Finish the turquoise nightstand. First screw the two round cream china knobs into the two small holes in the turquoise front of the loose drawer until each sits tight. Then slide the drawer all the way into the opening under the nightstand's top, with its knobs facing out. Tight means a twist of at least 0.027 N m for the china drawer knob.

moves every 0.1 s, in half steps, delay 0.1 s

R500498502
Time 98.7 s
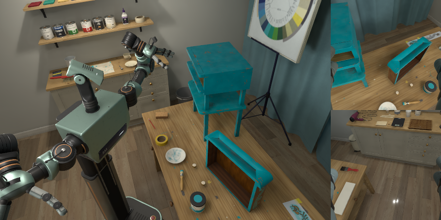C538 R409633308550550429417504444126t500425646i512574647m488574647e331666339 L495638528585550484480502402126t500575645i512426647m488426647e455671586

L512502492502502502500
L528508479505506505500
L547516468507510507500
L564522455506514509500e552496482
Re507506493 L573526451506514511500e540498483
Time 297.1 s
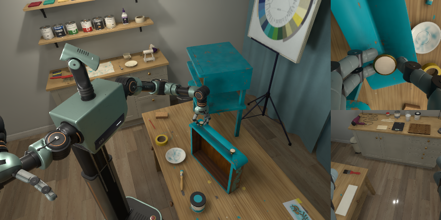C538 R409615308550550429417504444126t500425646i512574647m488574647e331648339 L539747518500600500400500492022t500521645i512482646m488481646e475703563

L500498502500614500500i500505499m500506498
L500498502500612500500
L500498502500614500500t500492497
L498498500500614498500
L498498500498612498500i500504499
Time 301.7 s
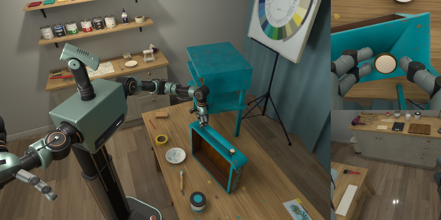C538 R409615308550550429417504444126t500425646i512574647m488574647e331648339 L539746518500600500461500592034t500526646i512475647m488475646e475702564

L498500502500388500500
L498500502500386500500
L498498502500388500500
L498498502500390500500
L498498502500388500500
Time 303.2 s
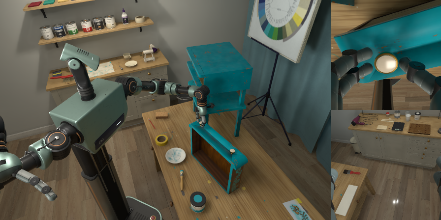C538 R409615308550550429417504444126t500425646i512574647m488574647e331648339 L539746518500600500531500405034t500526646i512475647m488475646e475702564

L498498502500456500500
hold
L498500502500498500500
hold
hold
hold
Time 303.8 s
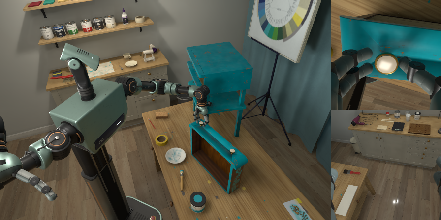C538 R409615308550550429417504444126t500425646i512574647m488574647e331648339 L539746518500600500558500418034t500526646i512475647m488475646e475702564

hold
L498500500
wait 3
L498498502500504500500t500495500i500505500m500505500
L498498502500516500500
L500498502500552500500t500495500i500505500
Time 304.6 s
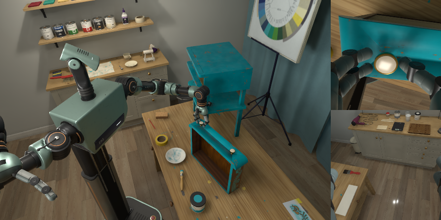C538 R409615308550550429417504444126t500425646i512574647m488574647e331648339 L539747518500600500557500418032t500525646i512475647m488476646e475703564

L498498502500590500500t500498499i500501500m500500499
L498498502498610500500t500495498i500502499m500502499
L498498502498614498500t500491496i500505498m500505498
L497498504500614498500t500490497i500506498m500506499
L497498504500614498500t500490497i500506498m500507499
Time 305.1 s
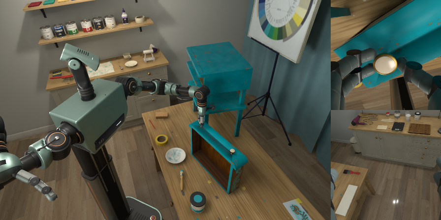C538 R409615308550550429417504444126t500425646i512574647m488574647e331648339 L539747518499600499485499401024t500521645i512480646m488480646e475703564

L498498502500616500500t500490497
L498498502500616500500t500490497i500506498
L500498502498616500500
L500496502498614500500m500507498
L500498502500612500500
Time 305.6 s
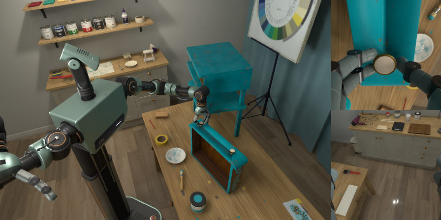C538 R409615308550550429417504444126t500425646i512574647m488574647e331648339 L539747518500600500407499463022t500520645i512481646m488481646e475703563

L498498502500612498500
L498498500498614500500
L498496500498614500500
L500496500500612500500
L500498500500614498500
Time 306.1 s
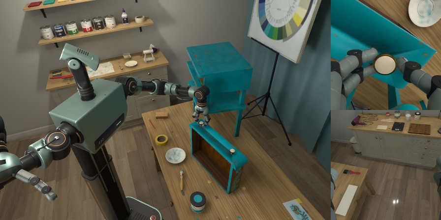C538 R409615308550550429417504444126t500425646i512574647m488574647e331648339 L538747518499600499420500560022t500521645i512481646m488481646e475703563

L498498500498612498500
L498496500498612500500
L498496500500614500500t500491497i500504499m500505498
L498498500500614500500
L498496500498614498500
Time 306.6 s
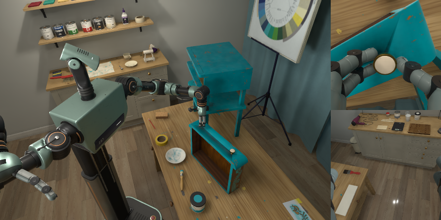C538 R409615308550550429417504444126t500425646i512574647m488574647e331648339 L539747518499600500510500599022t500521645i512481646m488481646e475703563

L498496500498616500500
L496496499500614500500
L496498499500614498500
L496498499500616498500
L496496499500614500500
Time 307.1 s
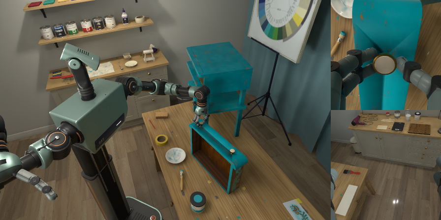C538 R409615308550550429417504444126t500425646i512574647m488574647e331648339 L539747518500600500591500542022t500521645i512481646m488481646e475703563

L496496501500612500500
L496498501498604500500
L496498501500566500500
L496496501500526500500
hold
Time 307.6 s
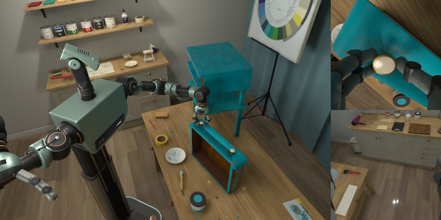C538 R409615308550550429417504444126t500425646i512574647m488574647e331648339 L539747518499600500589500455022t500521645i512481646m488481646e475703563

hold
L498498502500496500500t500493497i500504499
L498496502500492500500t500498500i500501500m500502500
L496496501500486500500t500501500i500499500m500499500
L496496501500478500500t500502500i500498500m500498500
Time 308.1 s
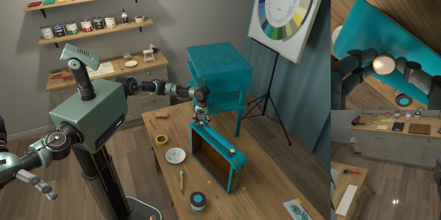C538 R409615308550550429417504444126t500425646i512574647m488574647e331648339 L539747518499600500590500455023t500521645i512481646m488481646e475703563

L498498502500444500500t500503500i500496500m500496500
L498498502500408500500
L498498502500390500500t500502500
L498498502500388500500i500498500m500498500
L498500502500388500500
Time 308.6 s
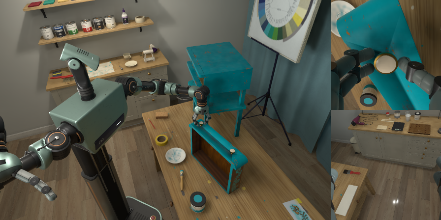C538 R409615308550550429417504444126t500425646i512574647m488574647e331648339 L539747518500600499599500513031t500525646i512477646m488477646e475702564

L498500502502388500500t500501500i500498500m500498500
L498498502502388502500
L498498502500388502500
L498498502500386500500
L498498502500386500500
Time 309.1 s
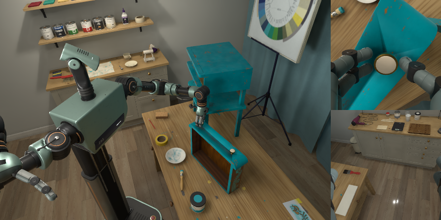C538 R409615308550550429417504444126t500425646i512574647m488574647e331648339 L539747518499600500541501591034t500526646i512475646m488475646e475703563

L498498502500390500500
L498498502500386500500
L500498502500388500500
L500498500500388500500
L498498500500388500500
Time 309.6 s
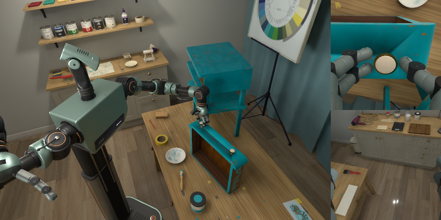C538 R409615308550550429417504444126t500425646i512574647m488574647e331648339 L539747518500600500443500582035t500526646i512475646m488475646e475702564

L498498502500388500500
L498498502500386502500
L498500502500388502500
L498500502500388500500
L498498502502386500500
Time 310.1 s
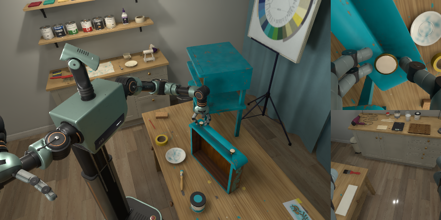C538 R409615308550550429417504444126t500425646i512574647m488574647e331648339 L539747518499600499400499496035t500526646i512475646m488475646e475703563

L498498502500388500500
L498498502500388500500
L498498502500386500500
L498498500500386500500
L498498502500388500500
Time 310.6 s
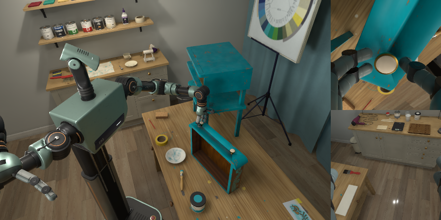C538 R409615308550550429417504444126t500425646i512574647m488574647e331648339 L539747518500600500452499412035t500526646i512475646m488475646e475703564

L498498502500390500500
L498498502500386502500
L498498502500394502500
L498498502500432500500
hold
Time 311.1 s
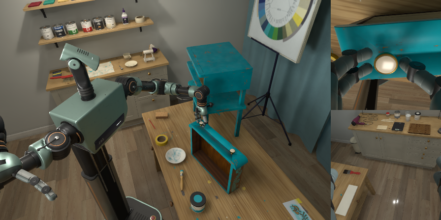C538 R409615308550550429417504444126t500425646i512574647m488574647e331648339 L539747518499600499548500412035t500526646i512475646m488475646e475702564

L498498502500496500500
hold
Lt500495500i500504500m500504500
L498500500500504500500
L498500500500516500500t500495500i500504500m500504500
L498498502500552500500t500499499i500499500m500499500
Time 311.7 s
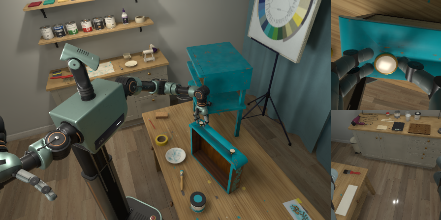C538 R409615308550550429417504444126t500425646i512574647m488574647e331648339 L539747518500600499557500418029t500523646i512477646m488477646e475702564

L497498504500590498500t500496499i500501500m500501500
L497498504500608498500t500493498i500504499m500504499
L498498502500612500500t500489496i500507498m500507498
L498498502500612500500i500506498m500506498
L497498504500614500500t500489496i500506498m500507498
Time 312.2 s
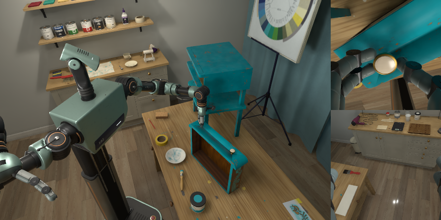C538 R409615308550550429417504444126t500425646i512574647m488574647e331648339 L539747518500600500485500401024t500521645i512480646m488480646e475703563

L497498504498616498500t500490497
L499496504498612500500
L499496504500614500500
L498498502500614500500
L498498500498614498500
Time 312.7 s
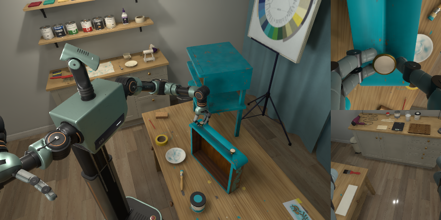C538 R409615308550550429417504444126t500425646i512574647m488574647e331648339 L539747518499600500407499462022t500520645i512480646m488480646e475703563

L498496500498614500500
L500496502500612500500
L500498500500610498500
L500498500498614498500
L498496500498614500500
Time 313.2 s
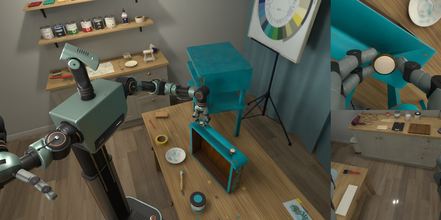C538 R409615308550550429417504444126t500425646i512574647m488574647e331648339 L539747518500600500420500560022t500520645i512481645m488481646e475703563

L498496500500616500500
L498498498500612498500
L498496498498614500500
L498496500498614500500
L498496500500614500500
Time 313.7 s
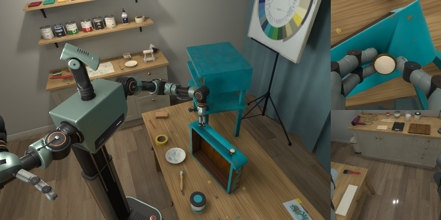C538 R409615308550550429417504444126t500425646i512574647m488574647e331648339 L539747518500600500510500600022t500520645i512481645m488481646e475703563

L496496499500614498500
L496496499500614498500
L496496499498614500500
L496498499500612500500
L496496499500614500500
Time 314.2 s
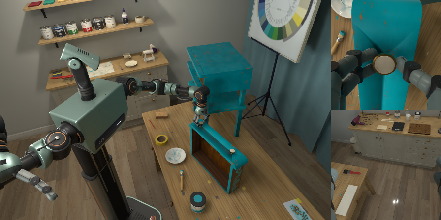C538 R409615308550550429417504444126t500425646i512574647m488574647e331648339 L539747518500600500590500543022t500520645i512481645m488481646e475703564

L496496499500614500500
L496496501498608500500
L496496501498570500500
hold
hold
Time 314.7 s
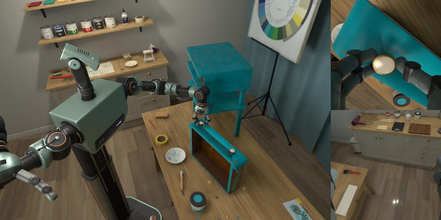C538 R409615308550550429417504444126t500425646i512574647m488574647e331648339 L539747518499600499589500455022t500520645i512481645m488481646e475703563

hold
L497496504500496498500t500495498i500503499m500503499
L497496504500492498500t500499500i500501500m500501500
L496496501500488500500t500501500i500498500m500498500
L496498501500476500500t500502500i500497500m500497500
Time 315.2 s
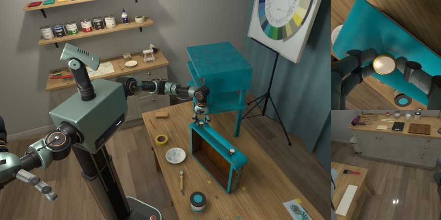C538 R409615308550550429417504444126t500425646i512574647m488574647e331648339 L539747518500600499590500456024t500522646i512480646m488480646e475702564

L498498502502442500500t500503500i500496500m500496500
L498498502502408500500
L498498502500394500500t500501499i500499500m500499500
L498498502500390500500t500501499i500499500m500499500
L498498502500390502500t500501500
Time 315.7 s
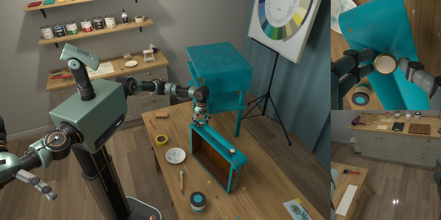C538 R409615308550550429417504444126t500425646i512574647m488574647e331648339 L539747518500600500597500523031t500525645i512477646m488476646e475703563

L498500502500386500500i500498501m500499501
L498500502500388500500t500501501
L498498502500388500500t500501500m500499500
L498498502500390500500
L498498500500386500500
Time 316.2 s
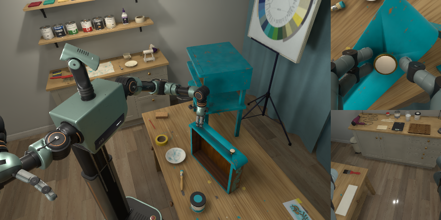C538 R409615308550550429417504444126t500425646i512574647m488574647e331648339 L539747518500600500531500595034t500526646i512475647m488475647e475703564

L498498502500386500500
L500498502500390502500
L498498502500388502500
L498498500500388500500
L498498502500388500500
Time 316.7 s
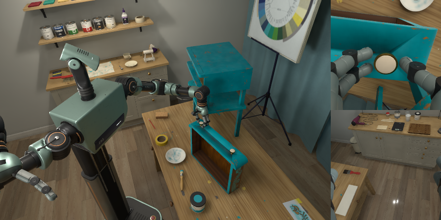C538 R409615308550550429417504444126t500425646i512574647m488574647e331648339 L539747518499600500435500576035t500527645i512475647m488475646e475703563

L498498502500388500500
L498498502500390500500
L498498502500386500500
L498498502500386500500
L498498502500388500500
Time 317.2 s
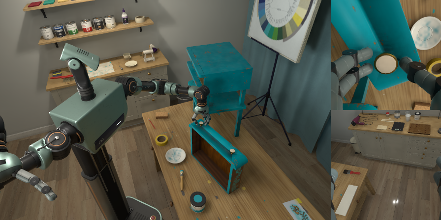C538 R409615308550550429417504444126t500425646i512574647m488574647e331648339 L539747518500600499401500484035t500527645i512475647m488475646e475702564

L498500502500388502500
L498500502500388502500
L500498500502388500500
L500498500502390500500
L498498502500388500500
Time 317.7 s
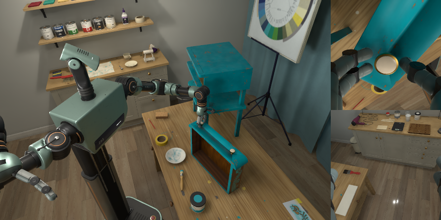C538 R409615308550550429417504444126t500425646i512574647m488574647e331648339 L539747518500600500461500408035t500527645i512475647m488475646e475703563

L498498502500388500500
L498498502500390500500
L498498502500394500500
L498498502500434500500
L498498502500474500500
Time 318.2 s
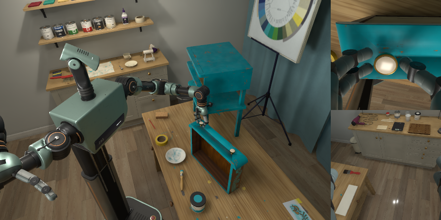C538 R409615308550550429417504444126t500425646i512574647m488574647e331648339 L539747518500600500554500416035t500527645i512475647m488475646e475703563

hold
hold
L498498502500504500500t500496500i500504500m500504500
L498498502500516500500t500495500i500505500
L498498502500552500500i500505500m500504500
